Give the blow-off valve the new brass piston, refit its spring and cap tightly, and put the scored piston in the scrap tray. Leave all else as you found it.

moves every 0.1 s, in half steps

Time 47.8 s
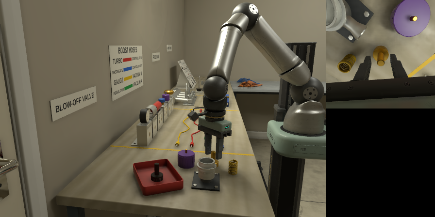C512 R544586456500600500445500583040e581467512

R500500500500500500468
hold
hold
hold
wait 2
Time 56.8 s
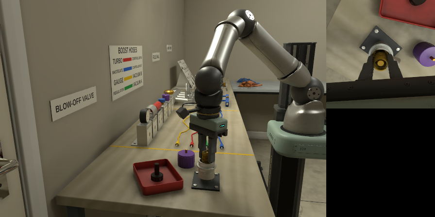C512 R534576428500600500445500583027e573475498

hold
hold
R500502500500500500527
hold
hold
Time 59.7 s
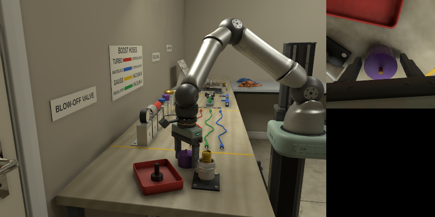C512 R521592458500600500445500584080e568481514

hold
hold
hold
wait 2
R498460500
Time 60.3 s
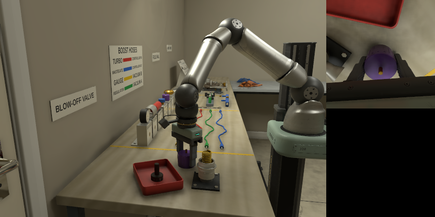C512 R521592458500600500445500584057e568481514

R500420498
R508400487500492500500
R512404469500482500500
R521418446500478500500
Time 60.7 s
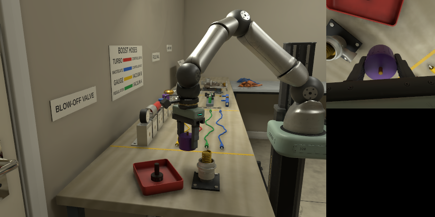C512 R522573454500600500440500580057e576472514

R532434425500478500500
R537456412500478500500
R540476408500478498500
R532496421500482500500
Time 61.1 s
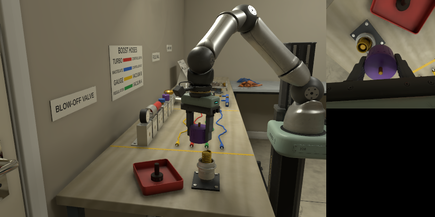C512 R530562436500600500427500568057e577470506

R524512441500486500500e484516470
R514512468
hold
hold
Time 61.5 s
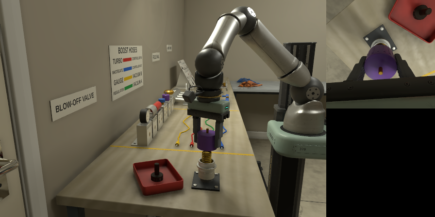C512 R534564428500600500423500564057e575472501

hold
R500520500
R500540502
R500546502
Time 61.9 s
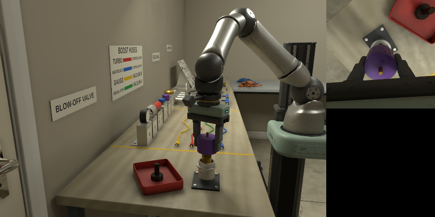C512 R534569428500600500423500564057e574474501

R500540500
R500532498
R500522500
hold
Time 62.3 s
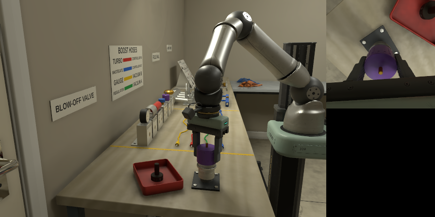C512 R534576428500600500423500564057e571476500

R500504500
hold
hold
R500504500500544500500
R500504500500590500500
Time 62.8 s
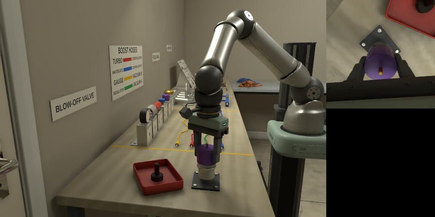C512 R534576428500600500439500579057e572475499

R500504500500608500500
R500504500500610500500
R500504500500610500500e519484474
R500504500500610500500
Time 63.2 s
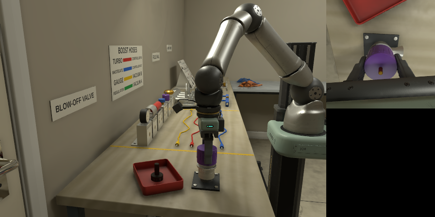C512 R534576428500600500516500599057e577471493

R500504500500610500500
R500504500500610500500
R500504500500610500500
R500504500500610500500
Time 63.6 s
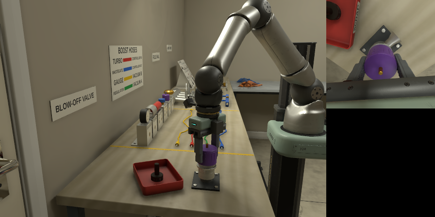C512 R534576428500600500584500555057e582467486

R500504502500610500500
R500504502500610500500
R500504502500610500500e515496476
R500504502500610500500
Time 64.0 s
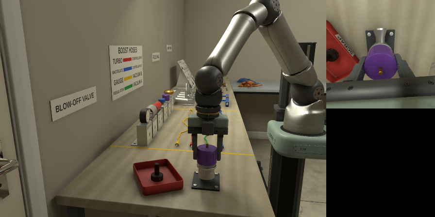C512 R534576428500600500597500476057e587465480

R500504502500610500500
R500504500500610500500
R500504500500610500500
R500504500500610500500
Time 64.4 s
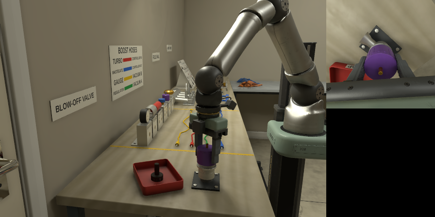C512 R533576428500600500548500412057e591464474

R500504500500610500500
R500504500500610500500
R500504500500610500500e513500479
R500504500500610500500
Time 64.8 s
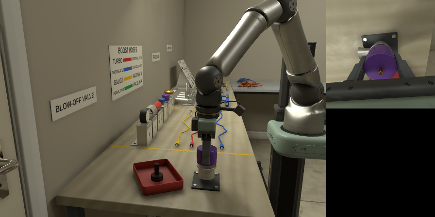C512 R533576428500600500468500405057e595464469

R500504500500610500500
R500504500500610500500
R500502500500610500500
R500502500500610500500
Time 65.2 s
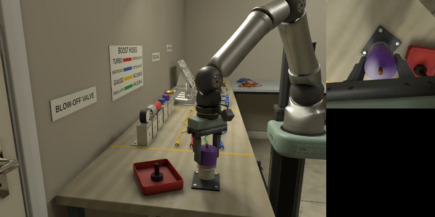C512 R534576428500600500409500459057e599465463

R500502500500610500500
R500502500500610500500
R500502500500608500500
R500502500500606500500e513508475
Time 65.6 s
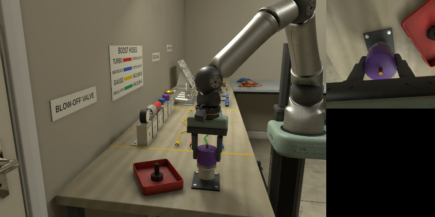C512 R534576428500600500408500539057e603466456

R500502500500588500500
R500502500500564500500
R500502500500540500500
R500504500500522500511
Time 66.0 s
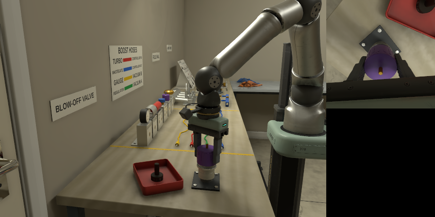C512 R534576428500600500433500574057e605467453

hold
hold
hold
R500498500500492500500
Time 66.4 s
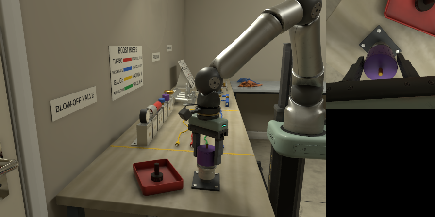C512 R534577428500600500434500575068e605468452

R500498500500454500500
R500500500500412500500
R500500500500394500500
R500500500500392500500
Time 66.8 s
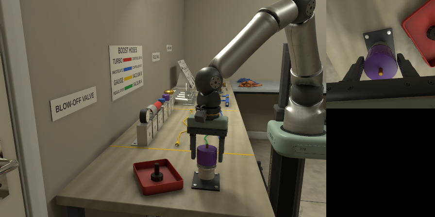C512 R534577428500600500402500520068e602466456

R500500500500390500500
R500500500500390500500
R500498500500390500500e479494536
R500498500500392500500
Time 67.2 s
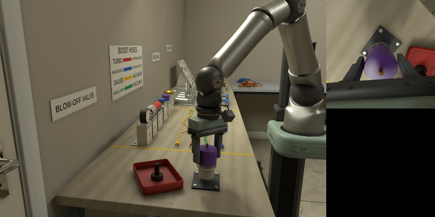C512 R534576428499600500420500440068e599465463

R500500500500392498500
R500500498500390498500
R500500500500390500500
R500500502500392500500
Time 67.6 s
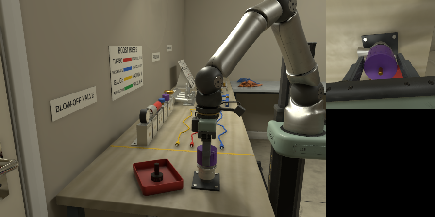C512 R534576428500600500490500401068e595464469

R500500500500392500500
R498500500500390500500
R500500500500390500500
R500500500500390498500e478502531
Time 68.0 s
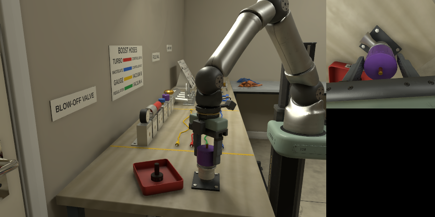C512 R534576428500600500567500426068e591464474

R500500500500390498500
R500500502500392500500
R502500500500392500500
R500498500500390500500
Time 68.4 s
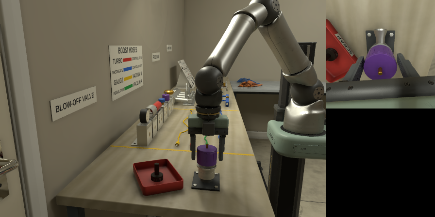C512 R534576429500600500600500499068e587465480

R498500500500390500500
R500500500500390500500e478512533
R500500500500390500500
R500500500500392500500
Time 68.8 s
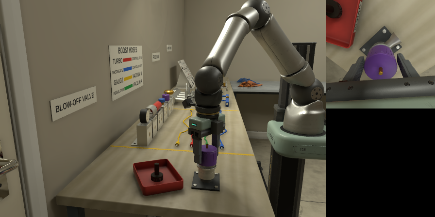C512 R533576429500600500568500574068e582468487

R500500500500392500500
R500500500500392500500
R500500500500390500500
R502500500500390500500
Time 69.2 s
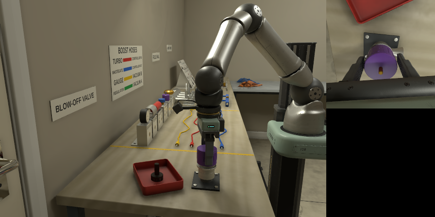C512 R534576428500600500491500600068e577471492

R500500500500392500500e473522535
R500500500500396500500
R498500500500414498500
R500500500500440498500
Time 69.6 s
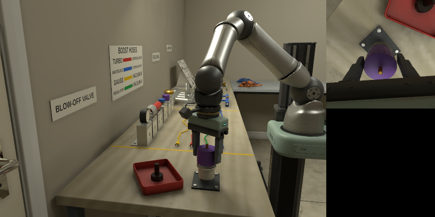C512 R534576428500600500429500570068e572475499

R500500500498468500500
hold
hold
R500500498500502500478
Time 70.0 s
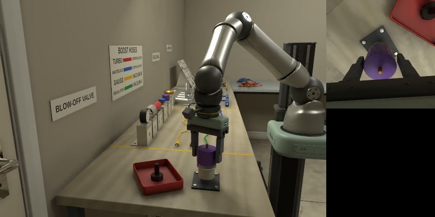C512 R533576429500600500423500563068e571476500

hold
hold
hold
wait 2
R500500500500546500500
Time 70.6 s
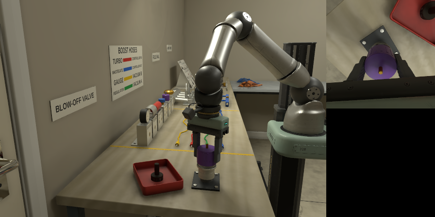C512 R534576428500600500426500567057e571476500

R500500500500592500500
R500500500500606500500
R500500500500608500500
R500500500500608500500
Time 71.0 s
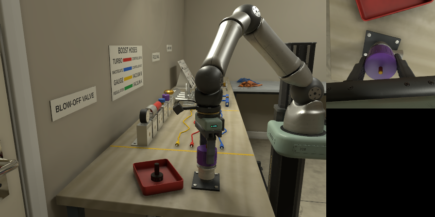C512 R534576428500600500497500600057e577471494

R500500500500608500500
R500500500500608500500e517488476
R500500500500608500500
R500500500500608500500
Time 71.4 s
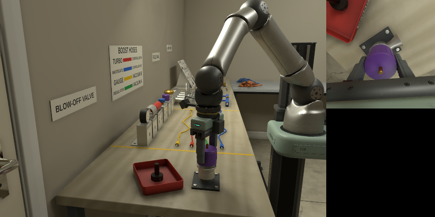C512 R534576428500600500571500570057e581468488

R500500500500608500500
R500500500500608500500
R500500500500608500500
R500500500500608500500
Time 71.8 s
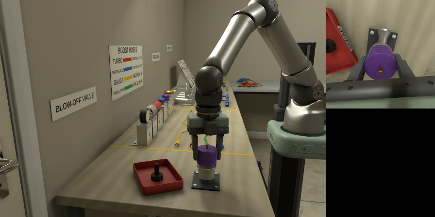C512 R534576428500600500600500495057e586466481

R500500500500608500500
R500500500500608500500
R500500500500608500500
R500500500500610500500e513498479
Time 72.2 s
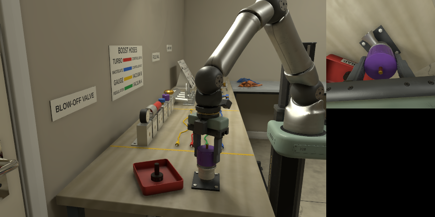C512 R534576428500600500564500423057e590464475

R500500500500608500500
R500500500500608500500
R500500500500608500500
R500500500500608500500
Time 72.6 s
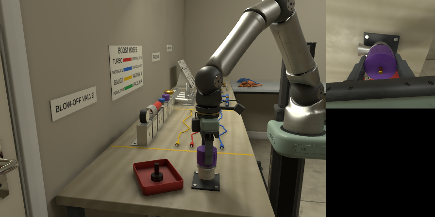C512 R534576428500600500487500401057e594464470

R500500500500608500500
R500500500500608500500
R500500500500608500500
R500500500500608500500
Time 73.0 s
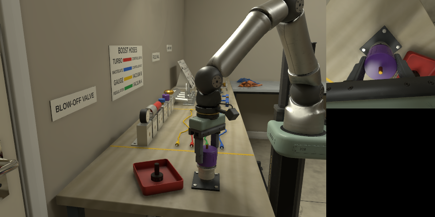C512 R534576428500600500419500442057e598465464

R500500500500608500500e515502478
R500500500500608500500
R500500500500608500500
R500500500500608500500
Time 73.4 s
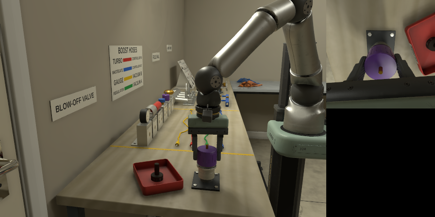C512 R534576428500600500402500520057e601465458

R500500500500606500500
R500500500500588500500
R500500500500564500500
R500500500500540500500
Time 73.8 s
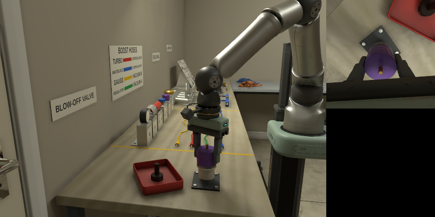C512 R534576428500600500430500571057e605467453

R500500500500520500511
R500500500500508500500
hold
hold
